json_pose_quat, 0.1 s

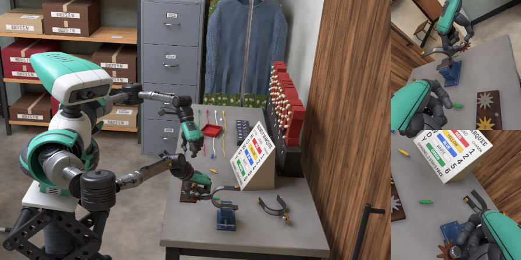R 513 -118 109, 6 4 -100, 83 56 7, 13, tips 18 27 106, 17 67 108, 6 43 74, -10 41 66, -21 39 59. L 481 124 150, 1 -3 -100, -45 89 -3, 30, tips 16 -16 107, 16 -78 107, 6 -44 75, -10 -40 66, -22 -39 60. Base. Camera 438 -1522 1033, 4 91 -42, 100 -2 5
{"right": {"position": [0.513, -0.118, 0.109], "rotation": [0.016, 0.471, 0.882, 0.028], "gripper": 0.013, "thumb": [0.018, 0.027, 0.106], "index": [0.017, 0.067, 0.108], "middle": [0.006, 0.043, 0.074], "ring": [-0.010, 0.041, 0.066], "little": [-0.021, 0.039, 0.059]}, "left": {"position": [0.481, 0.124, 0.150], "rotation": [0.001, -0.230, 0.973, -0.015], "gripper": 0.030, "thumb": [0.016, -0.016, 0.107], "index": [0.016, -0.078, 0.107], "middle": [0.006, -0.044, 0.075], "ring": [-0.010, -0.040, 0.066], "little": [-0.022, -0.039, 0.060]}, "base": [0.000, 0.000, 0.000]}

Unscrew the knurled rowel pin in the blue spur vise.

{"right": {"rotation": [0.026, 0.635, 0.771, 0.028], "gripper": 0.010, "thumb": [0.018, 0.030, 0.106], "index": [0.018, 0.063, 0.108], "little": [-0.021, 0.039, 0.058]}, "left": {"thumb": [0.016, -0.015, 0.107], "index": [0.015, -0.078, 0.108], "middle": [0.006, -0.043, 0.074], "little": [-0.021, -0.039, 0.060]}}
